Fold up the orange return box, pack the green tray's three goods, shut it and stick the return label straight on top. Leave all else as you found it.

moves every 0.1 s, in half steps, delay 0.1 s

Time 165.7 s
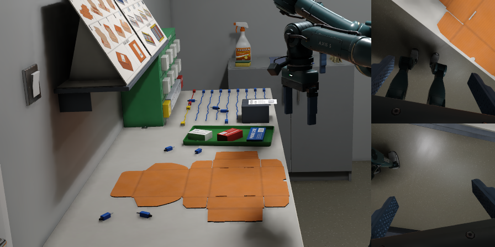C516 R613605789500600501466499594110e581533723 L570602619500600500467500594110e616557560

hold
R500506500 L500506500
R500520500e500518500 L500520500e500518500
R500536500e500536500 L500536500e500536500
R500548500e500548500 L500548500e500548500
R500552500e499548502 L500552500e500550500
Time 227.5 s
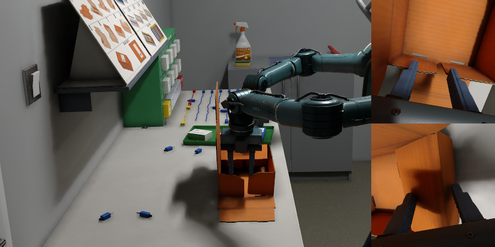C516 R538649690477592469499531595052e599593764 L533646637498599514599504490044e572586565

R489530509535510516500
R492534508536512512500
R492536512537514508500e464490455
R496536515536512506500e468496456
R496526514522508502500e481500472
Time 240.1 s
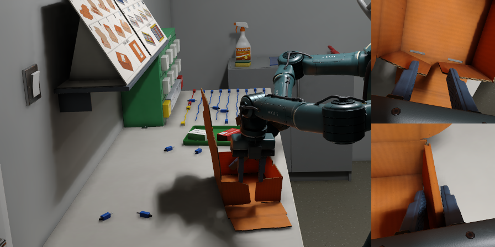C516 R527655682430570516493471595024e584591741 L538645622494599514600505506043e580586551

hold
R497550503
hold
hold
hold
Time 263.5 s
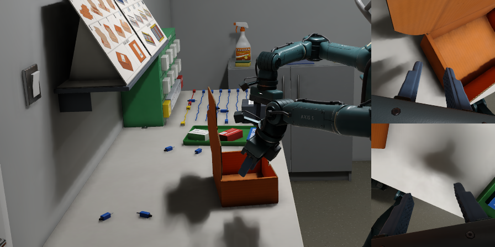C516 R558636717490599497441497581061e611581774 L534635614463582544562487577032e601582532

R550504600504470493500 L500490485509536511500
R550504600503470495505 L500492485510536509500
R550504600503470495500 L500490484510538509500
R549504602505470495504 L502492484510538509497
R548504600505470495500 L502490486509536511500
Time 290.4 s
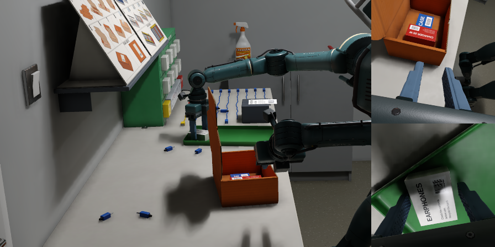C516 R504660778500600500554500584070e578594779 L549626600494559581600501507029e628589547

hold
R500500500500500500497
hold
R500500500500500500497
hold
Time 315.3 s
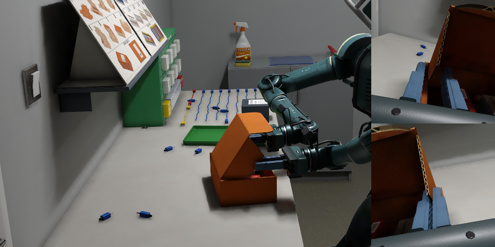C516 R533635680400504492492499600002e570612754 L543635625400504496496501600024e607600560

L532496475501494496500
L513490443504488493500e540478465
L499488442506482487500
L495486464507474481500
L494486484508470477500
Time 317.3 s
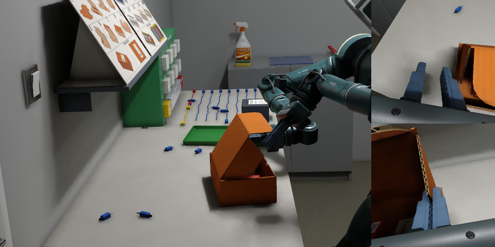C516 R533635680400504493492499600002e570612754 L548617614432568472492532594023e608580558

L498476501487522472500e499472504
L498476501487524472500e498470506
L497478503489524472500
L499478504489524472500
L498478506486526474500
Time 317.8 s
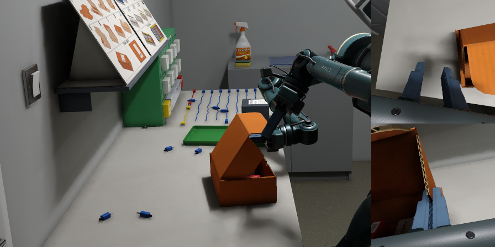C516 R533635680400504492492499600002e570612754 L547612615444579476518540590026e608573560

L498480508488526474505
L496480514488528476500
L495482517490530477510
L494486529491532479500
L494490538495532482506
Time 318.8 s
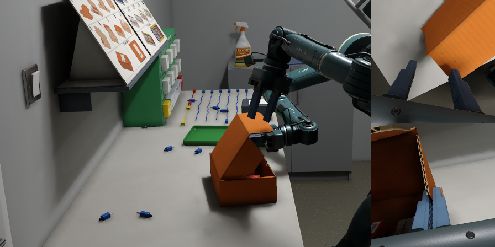C516 R533635680400504492492499600002e570612754 L544604629468594488577534554049e598568571

L492502552499536487505
L492504554500536485500
L492506552500536485506
L494506554499536487500
L495504550499536489500
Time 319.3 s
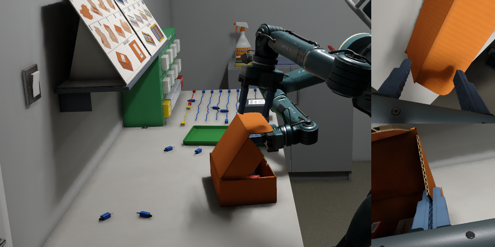C516 R533635680400504493492499600002e570612754 L542605643478597496594523525066e591567581

L495502534498524491500
L498502514499510496500
hold
hold
L496516499501500498500
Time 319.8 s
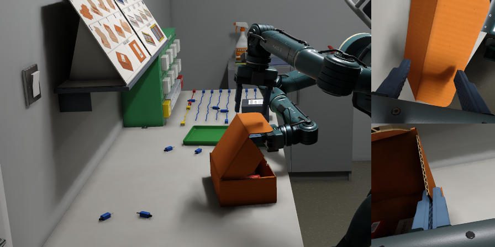C516 R533635680400504493492499600002e570612754 L541605651483599498598517507066e587568588

L494534498501500496503
L494544498501500496500
L494542498502500494500
L494546500501500482500e490518514
L490548499502500469500
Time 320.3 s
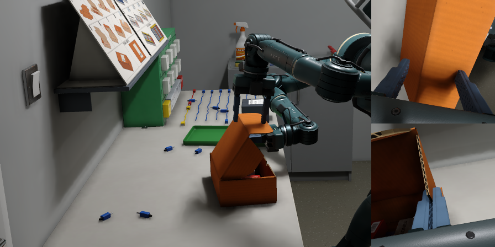C516 R533635680400504493493499600002e570612754 L540613650486599499599514507069e586572587

L487542501503500468500
L490532499502500471503
L490526499501500473500
L490526499502500476490
L490522499501500490500
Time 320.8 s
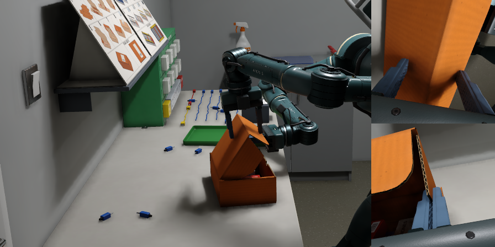C516 R533635680400504493493499600002e570612754 L538622650513599501599487507072e582578595

L492520500499500504500
L498518499498500506500
R498498499501500498520
hold
hold
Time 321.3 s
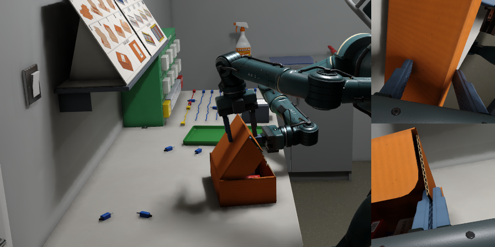C516 R533635680400503493493499600002e570612754 L536624650514599501599486507060e581579597

hold
hold
hold
R504502501
R532500503
R561498504
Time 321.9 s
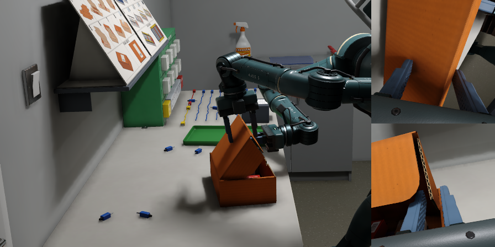C516 R533635680400503493492499600022e570612754 L536624650514599501599486507060e581579597

R565498503500500500503e514536495
R547498509e521542508
R521498537500500500495e531534546
R499494564501502498497e539518577 L502508499500500500497
R482492559499504489500 L504512499500500508500
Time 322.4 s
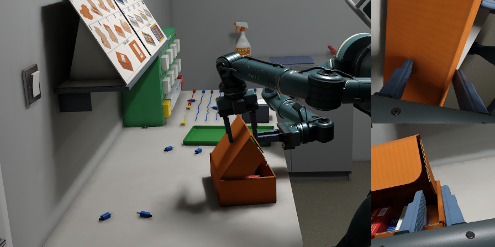C516 R545634683400504492492499600025e574620757 L536625650514599501599486507060e581579597

R472490534499508479500 L509518498498500516497
R468490520499510473500 L511520499499500520500
R468490518500510471504 L511522499498500522500
R468492520500510471500 L513528499497498528500
R468490518500510471500 L515534498497498534500e517502461
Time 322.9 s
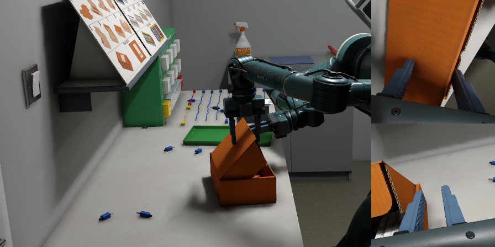C516 R539632694402522499499500600026e578617768 L538628650500600500600500507057e583580591

R468490520498510470500 L517538498498500537500e519500460
R470490521498510470504 L515538498498500539500e518504463
R470492519500508471500 L513538499496500538500e514510473
R472490517499508473500e493474504 L510536501497500534500
R482494512498506483500 L506524500498500522500
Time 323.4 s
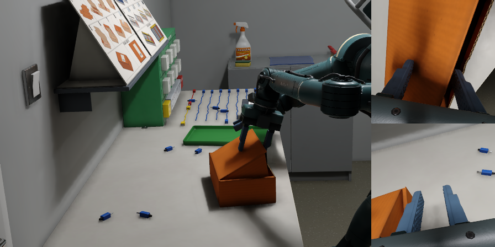C516 R531629699412546507508500600030e576612770 L542636650468595497594532507057e588581582

R493498504500502494500
L502504501
R500500500
L502502501501500498508
L502500499503500490500
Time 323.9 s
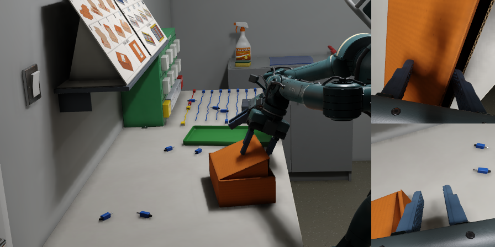C516 R529628700416553508510500599030e576610770 L542639651458591496591542507058e588582581

L503500497503500482516
L503498497502500478500
L510498501502502478508
L514496502502500478500
L514498502502500478510
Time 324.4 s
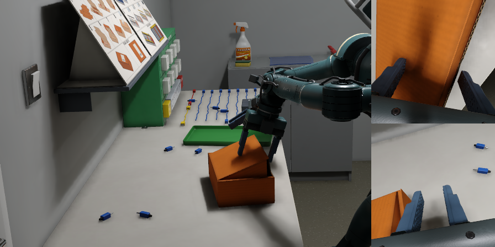C516 R529628700416553508510500599030e576610770 L544639650472596498596528507082e588582582

L516506500501500473500
L518518501502500471500
L516536500500500475500
L512546501500500484500
L506534500500500492500
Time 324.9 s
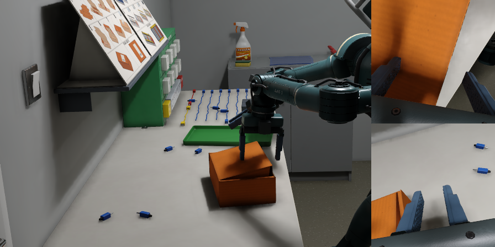C516 R529628700416553508510500599030e576610770 L547640650492600499599509508093e586584584

hold
L502506501501500498500
hold
R498500506502500501500 L502498501
R491500533511492499500 L501460498501498498500
R483500564520482495500 L498420493501494498495
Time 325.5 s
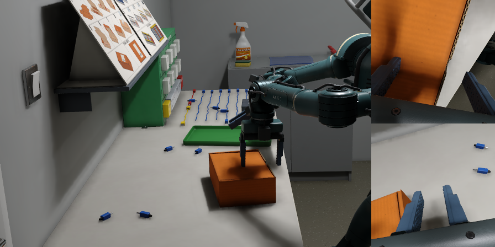C516 R529628700416553509510500599030e576610770 L548645650496600500600504508092e586586584

R479500584526478495500 L490420477502482501500
R479500585526476495503 L482454460504468501495
R478502583526476495500 L477484448506462500500e519492468
R477500585526476497500 L477494446506460500495e519494470
R481500584528478497500 L479498449504460501500
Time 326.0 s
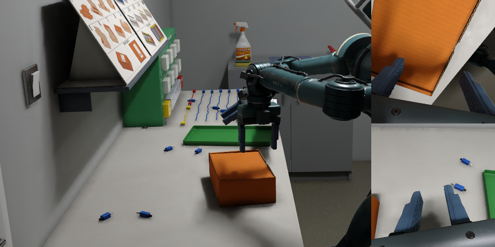C516 R523628720417555504491479597033e589602790 L545631643496600502596503527083e589581580

R486502581528478495500 L478500451504460501496
R491502580526478495500 L478500451506462502500
R497502580526478495500 L479500449506462502496
R506500578526476495500 L479498449504462501500
R510502577526476495503 L479498449504460499496
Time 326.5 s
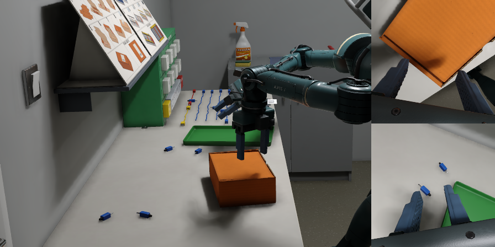C516 R520629741418558501471457586033e607595803 L540631630494600505581502559070e594581572

R515502576526478497500 L478498451504460499500
R521502576528478497500 L478500451506462502495
R528502574528478495500 L477500448506462502500
R532502573526476495500 L479498449504462501496e514494485
R536502572526476495500 L479498449504460501500
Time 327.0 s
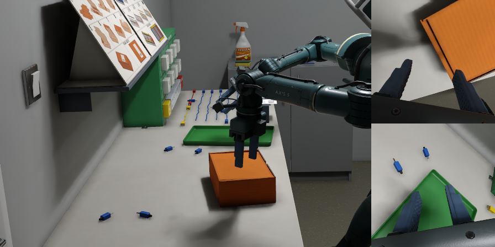C516 R525629761421561499453440565036e626588810 L534630617492599507556499583061e598582567

R543502572528478495500e575480506 L478498451504460501496
R547502571528478495500e575478499 L477500448506460502500
R548500569526476495503e577480498 L477498448506462502495
R549502571526476495500e572472493 L477498448504462501500
R552500570528476495500e565470489 L478498451504462501496
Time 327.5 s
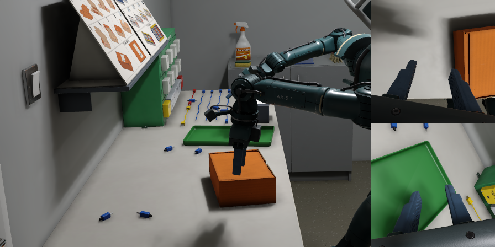C516 R534629778423564497441431541036e646582811 L529630605489599508526495596049e601582564

R553504570528476495500e566462485 L479500449504460501500
R552500568526476495500e557466482 L479498449506460502496
R553504572528476495500 L477498448506462502500
R547502564526478497500 L478498453504464501500
R532502544518486496500 L487500470502476501500
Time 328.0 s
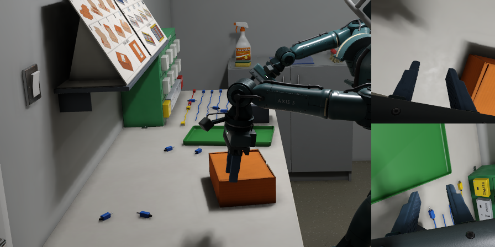C516 R549630798427568497432427508039e662574807 L522630590485599508488490599040e602582563

hold
hold
L500500500
B499500499
B492495493
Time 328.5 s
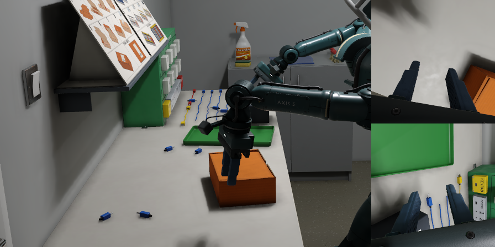C516 R553630804428569498431428498039e665572806 L521630586484598507478489597040e602583563

L500500500 B480488482
B467479470
B457474462
B455473461
B459475464
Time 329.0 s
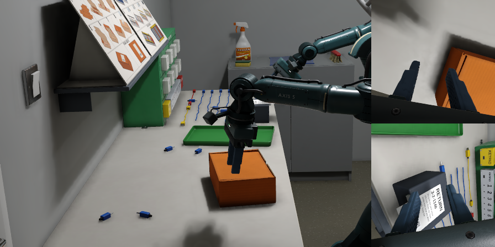C516 R573630820428570504430428503039e685572814 L525630605485598508485489598040e605583576

B469481473
B483490485
hold
hold
hold
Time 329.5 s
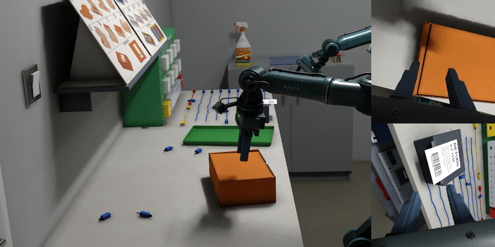C516 R599630836429569509431428509039e710572821 L533629627485598509494490599040e609582591

hold
hold
hold
R498502499499500502500
R492516500502500515500
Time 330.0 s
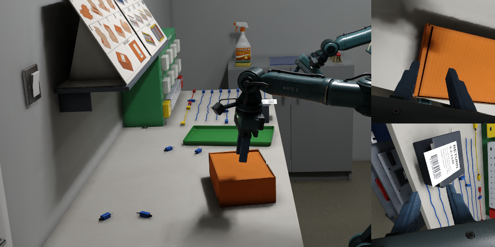C516 R597630836429569509431428509039e709572821 L532630626485598510493489599040e609583591

R484528498505500528500
R481536493505500535500
R481534493503500534500
R481532493504498532500
R483530495504498530500
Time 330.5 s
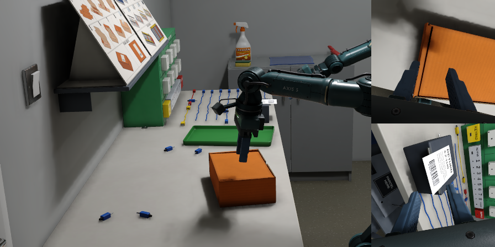C516 R594637835414549511451413507039e710580821 L532630626485598510493489599040e609583591

R474526495504500524500
R464520496502500517497
R454512500502500509500
R453506504
R465502505500500500500
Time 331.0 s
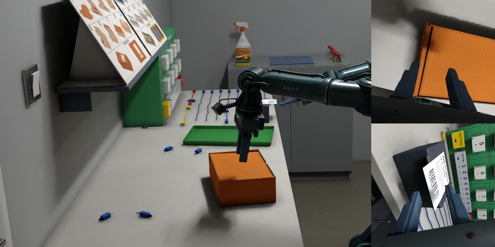C516 R585643834407534512466406504036e710605820 L532630626485598510493489599040e609583591

hold
hold
R500498500500500500464
hold
R500500500
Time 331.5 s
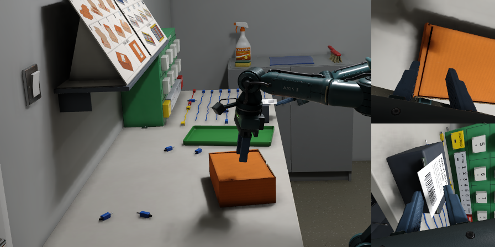C516 R582643834407534511466406504027e706606821 L532630626485598510493489599040e609583591

hold
hold
hold
hold
hold
R506484500
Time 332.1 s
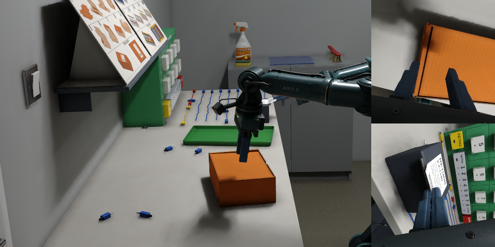C516 R582642835407534511466406504000e706606821 L532630626485598510493489599040e609582591

R513460499
R522436496
R522422489
R499434466500498500500
R475454439
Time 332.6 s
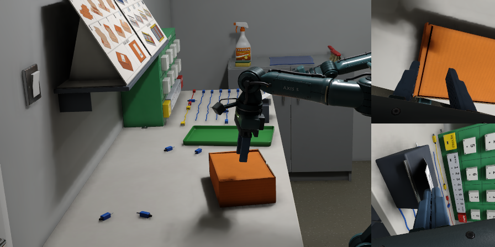C516 R585631834407534511466406504000e709596821 L532629626485598510493489599040e609583591

R456474418500498500500
R446490407500496500500
R441498403
R441500405500496500500e413490532
R443500406e397456534
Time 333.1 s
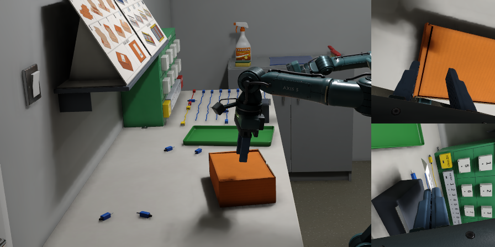C516 R574624813407535509465406503000e699602825 L532630626485598510493489599040e609583591

R444502402500496500500e382432530
R446500400
R448502401500496500500e368442504 Le498500499
R449500399498496499500e368460491
R450502395498496499500e369476479
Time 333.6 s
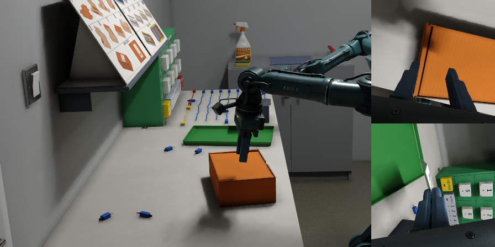C516 R560624788406534507466406501000e668588831 L532630626485598509493489599040e609582591

R453500396498496499500e375480466
R458502395500496500500e381484457
R462500394500496500500e387484449
R467500392500496500500e394488440
R471498393500496500500e399490429
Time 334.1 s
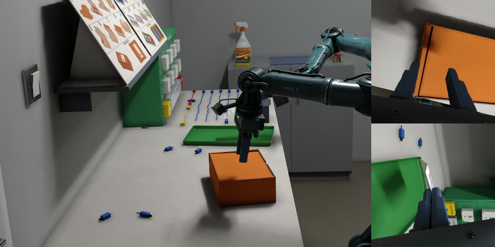C516 R548625761406535503466406501000e636583821 L532630626485598509493489599040e609582591

R473502391e406498425
R476498390500496500500e416496421
R482502390500496500500e424500415
R486500391500496500500e433500411
R489502387500496500500e440506409
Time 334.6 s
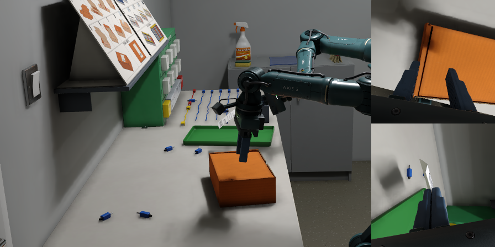C516 R542624732406534501466406500000e613581801 L532630626485598509493489599040e609582591

R491500388500496500500e447508405
R493498386500496500500e454506403
R495500387500496500500e462508403
R497502387500496500500e470512403
R499500388500496500500e478512399
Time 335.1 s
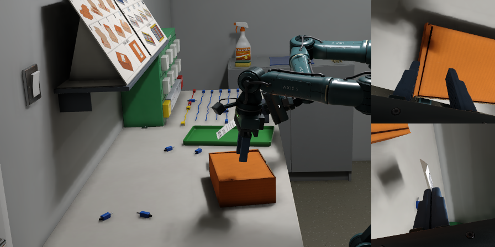C516 R540624703406534498466406499000e599583775 L532629626485598510493489599040e609582591

R499500388500496500500e485512396
R498498385500496500500e492510400
R497500387500496500500e499514398
R500500386500496500500e506512400
R500500394500496500500e512512404
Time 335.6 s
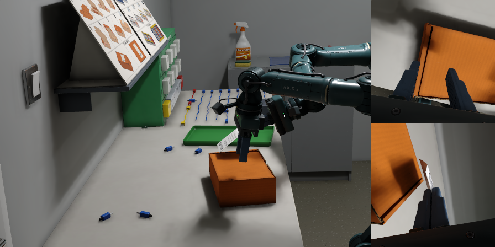C516 R539625673406535495465406498000e596586749 L532630626485598509493489599040e609582591

R499500434
R500500475
hold
hold
hold
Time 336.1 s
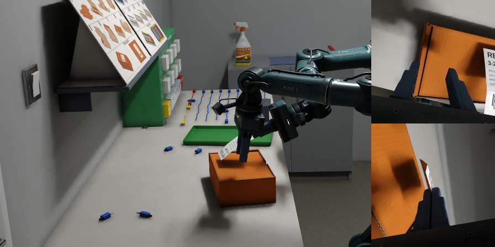C516 R540625659406535493465406497000e598588735 L532630626485598510493489599040e609582591

hold
R504520501 L486502529496500499500
R508538500 L473504561491498495500
R512546501 L464506579489498495500
R512540501 L465506577489498495500
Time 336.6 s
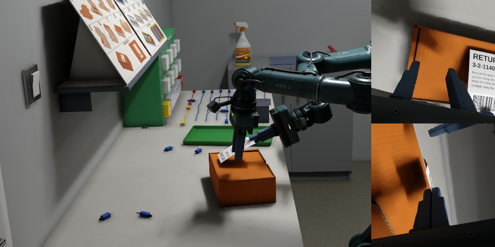C516 R541630659406535493465406497000e598590735 L529630634487599506493493599040e605582596

R515538500 L471510575490500497500
R515536500 L477516577492500498500
R512536501 L483526578
R508534500e503512497 L489534572498500499500
R504524501 L496544545
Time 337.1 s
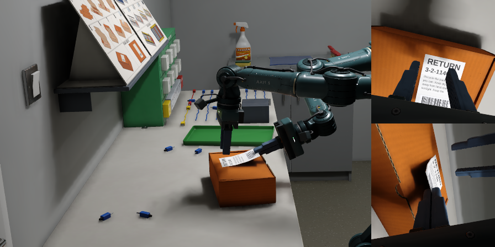C516 R544639659406534493466406497000e599596734 L522634654490599499492500600040e595583618

L500548516
L500544500
L499532498
L500518500
hold
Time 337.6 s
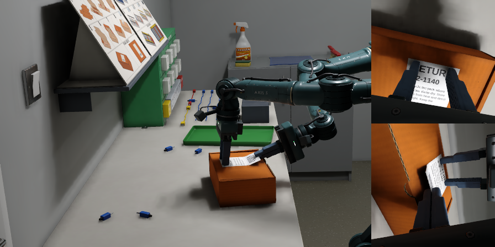C516 R544641659406535493466406497000e599597734 L522643658490599499492500600040e594588623

hold
R501492498500498500514
R504486499
R518484501499500496500
R537490502501500490500
R547492502502500486500
